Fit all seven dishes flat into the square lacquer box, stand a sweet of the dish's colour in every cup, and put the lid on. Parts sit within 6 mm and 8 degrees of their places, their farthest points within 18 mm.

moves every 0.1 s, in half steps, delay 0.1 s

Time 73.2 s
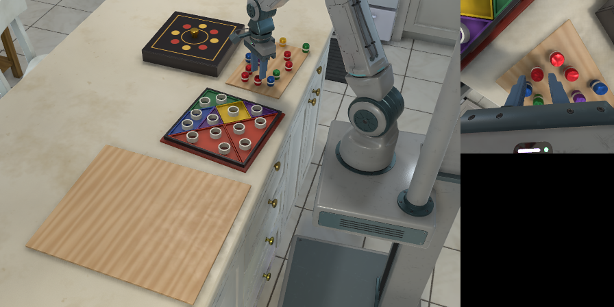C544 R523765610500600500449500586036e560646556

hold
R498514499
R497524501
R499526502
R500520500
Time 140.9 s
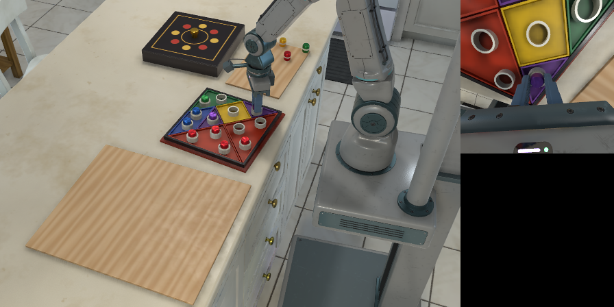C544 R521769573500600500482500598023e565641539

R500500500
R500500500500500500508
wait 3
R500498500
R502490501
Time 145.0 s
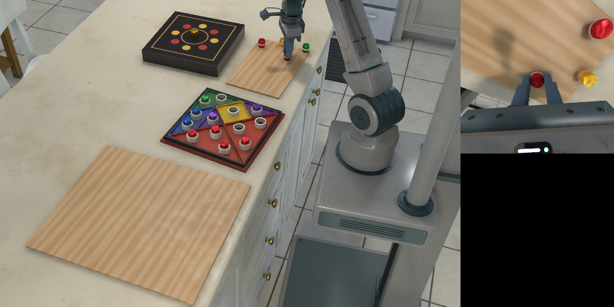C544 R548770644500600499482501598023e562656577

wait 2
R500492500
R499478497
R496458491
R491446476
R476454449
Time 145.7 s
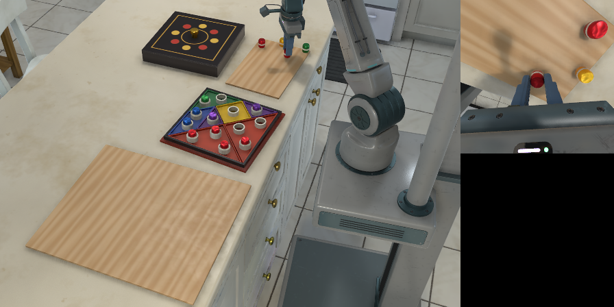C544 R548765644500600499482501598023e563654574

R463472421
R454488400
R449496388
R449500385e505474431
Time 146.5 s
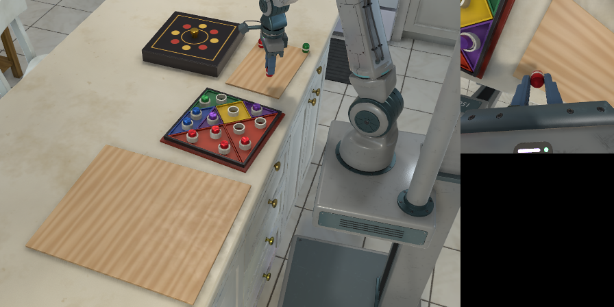C544 R529758600500600500482500598023e568641545

R446500386
R448500387
R449500385
R449498388
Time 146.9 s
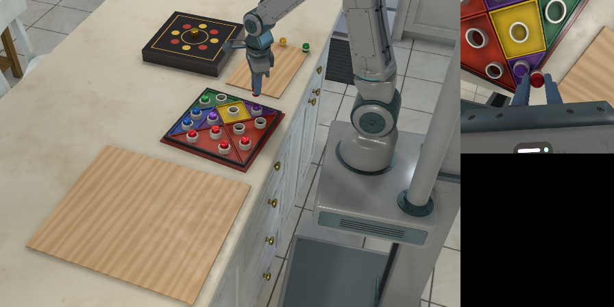C544 R519758579500600500482500598023e570639538

R451500396
R462508418
R475514444
R486514471
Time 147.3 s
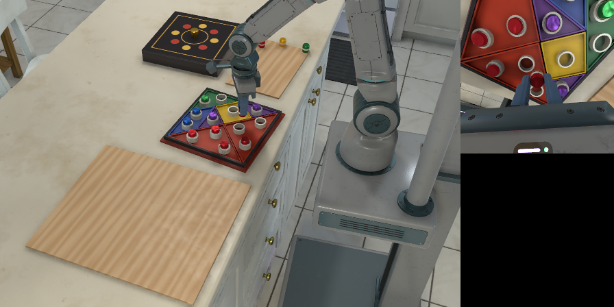C544 R509759557500600501482499598023e569639533

R494512490
hold
hold
R502500501
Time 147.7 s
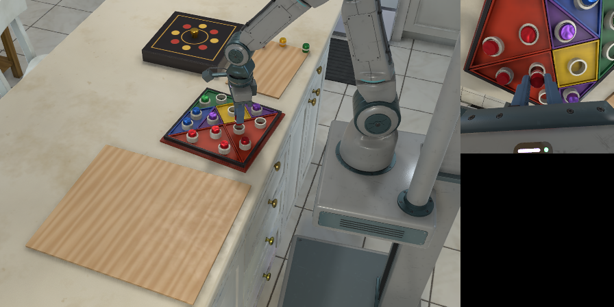C544 R507761553500600500482500598023e566640532

hold
hold
R500506500
R501514498
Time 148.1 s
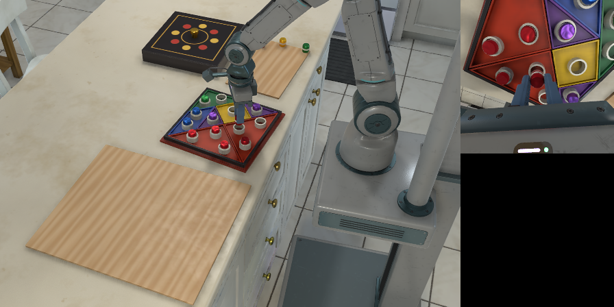C544 R507762553500600500482500598023e566640532

R501520498
R500520500
R499520502
R500520500
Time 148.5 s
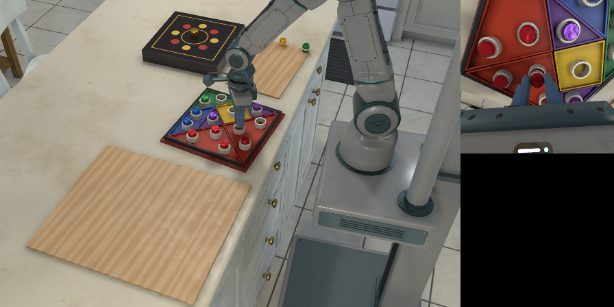C544 R507766553500600500482500598023e563641533

R500514500
R500508500
R500504500
hold
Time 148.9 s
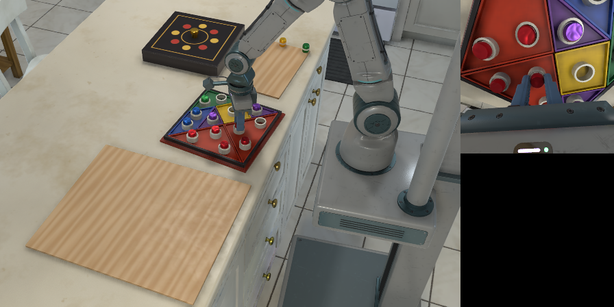C544 R507769553500600500482500598023e561642533

hold
R500500500500500500508
hold
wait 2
R500496500
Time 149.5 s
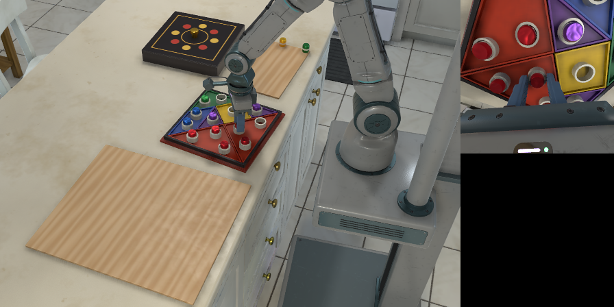C544 R507769553500600500482500598031e561642533

R500486500
R503472511500500500506
R507458527
R510460554
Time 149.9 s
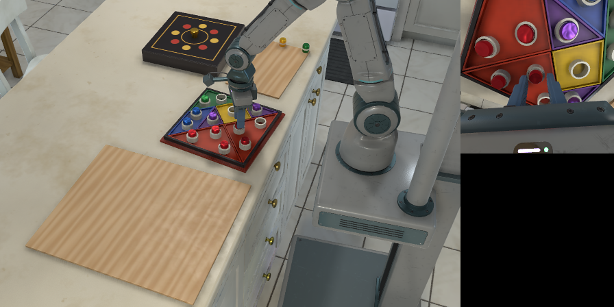C544 R508763555500600500482500598037e565640533

R516476585
R520490606
R521498616
R522500619
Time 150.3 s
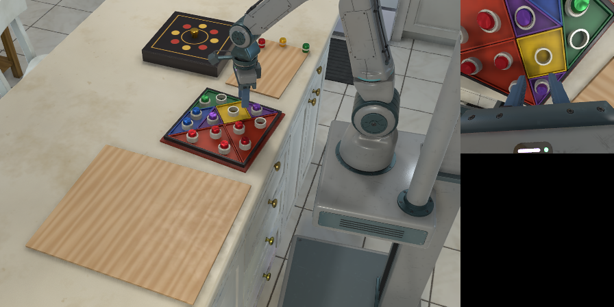C544 R512760576500600500482500598037e565641539

R523500617
R523500620
R523500620
R522500619e473524551
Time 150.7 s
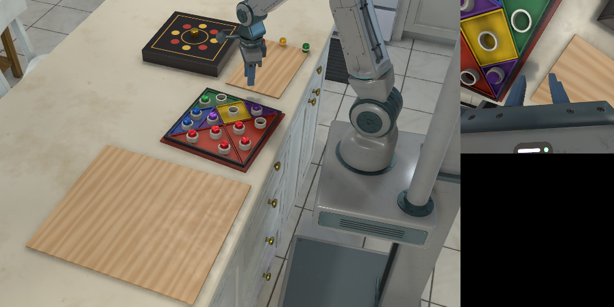C544 R516760602500600499482501598037e561644550

R522500619
R522500619
R523500620
R523498617
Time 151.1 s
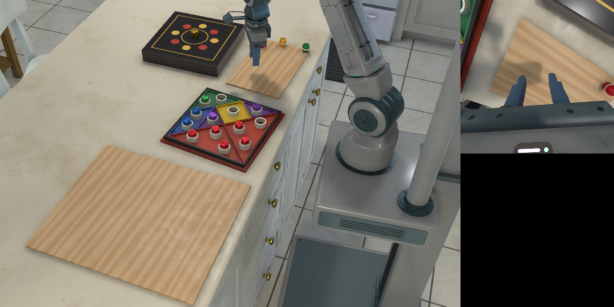C544 R520760624500600499482501598037e557649560

R523498617
R523500617
R522502614
R518508598
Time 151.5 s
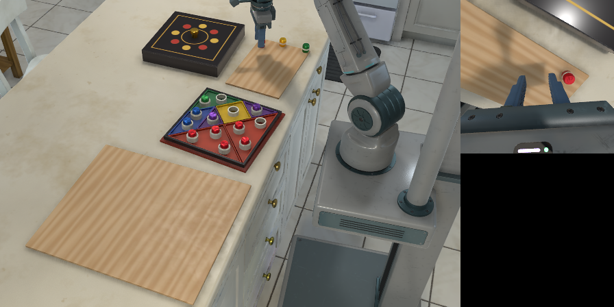C544 R525760650500600499482501598037e555658575

R512520571
R507526543
R503522518
R501512505
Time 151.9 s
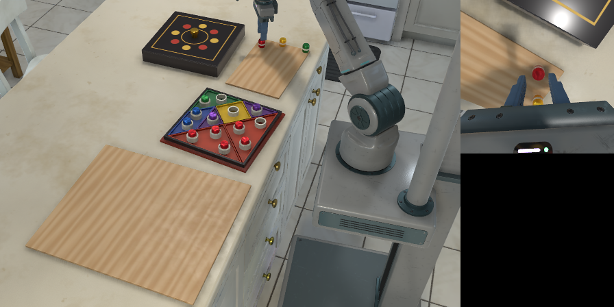C544 R528764664500600499482501598037e554668587

R500506500
hold
hold
hold
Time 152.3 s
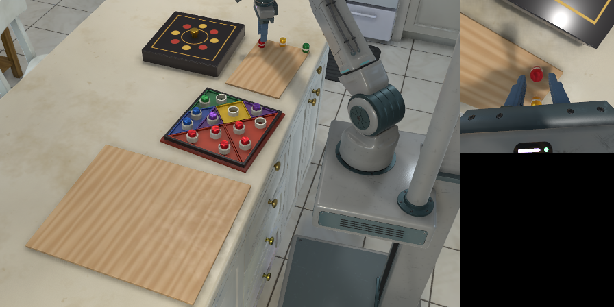C544 R528765664500600499482501598037e554669588

hold
R498510499
R498522499
R500524500
R502516501
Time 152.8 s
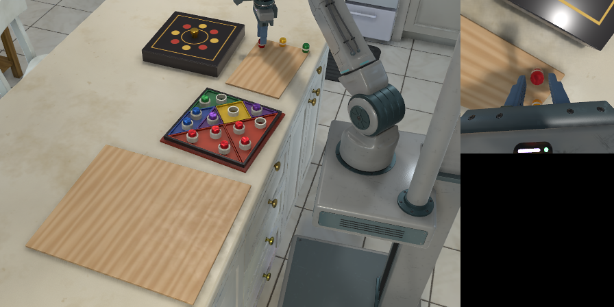C544 R528769664500600499482501598037e553670589

R500508500
hold
hold
R501500498500500500484
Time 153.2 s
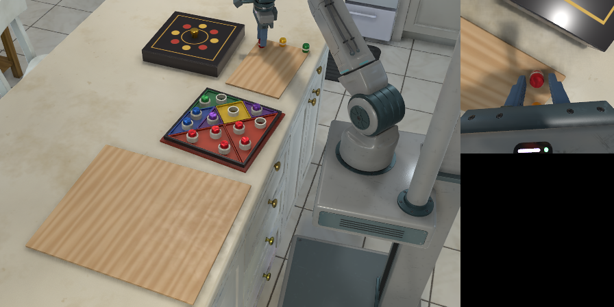C544 R528770664500600499482501598037e553671589

hold
R500500500
hold
R500500500500500500497
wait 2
R500490500
R501478498
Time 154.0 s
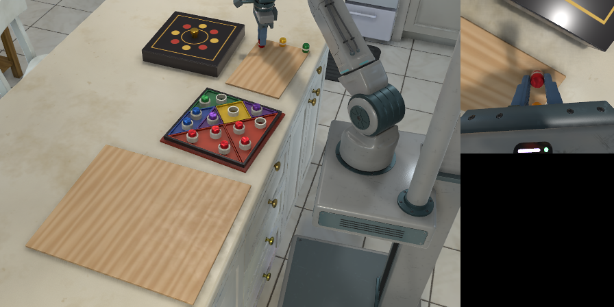C544 R528770663500600499482501598023e553670589

R500458488
R499444474
R497452441e504450445
R496472410
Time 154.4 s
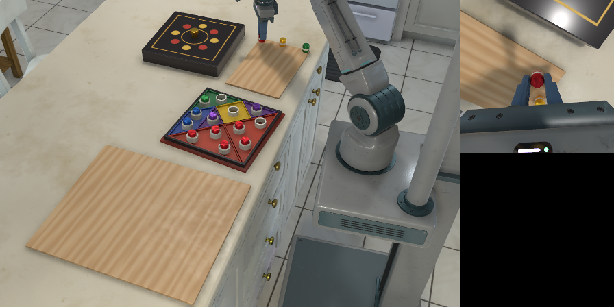C544 R528761660500600500482500598023e555663582

R492488385
R494496374
R494500370
R494500367
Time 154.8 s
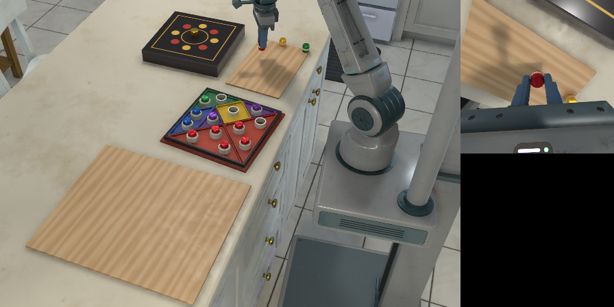C544 R526758635500600500482500598023e558650564

R494500367
R493500369
R493500369
R493500369
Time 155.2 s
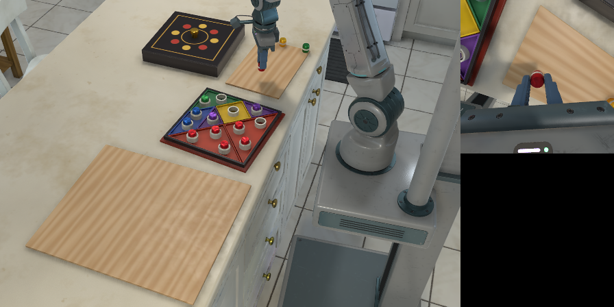C544 R525758606500600500482500598023e566642548

R494500370
R494500370
R493500371
R493502380
